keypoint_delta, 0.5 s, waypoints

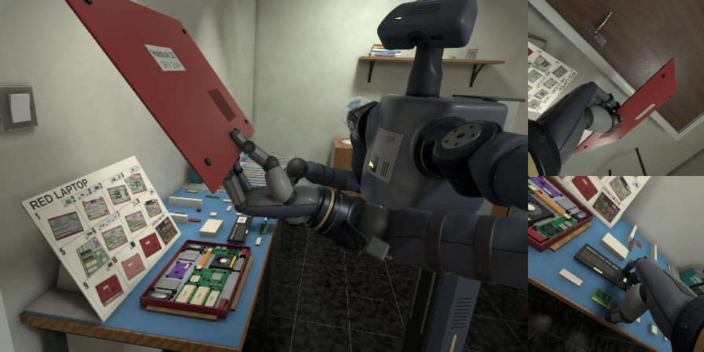R 8 476 1047, -6 100 0, -99 -6 10, 24, tips 16 20 106, 16 74 107, 6 44 75, -10 40 67, -22 39 60. L -36 78 400, -50 -86 9, 86 -50 6, 0, tips 15 -41 124, 21 -53 125, 2 -51 125, -12 -48 117, -28 -53 108. Base. Camera 522, 1 29 96, 100 -4 0

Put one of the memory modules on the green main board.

R508524505504500499496500505t500499501i500499500m500500500r500500499l500500500 L499501501500499499500499498t504462477i498523487m503510495r500502500 B500500499
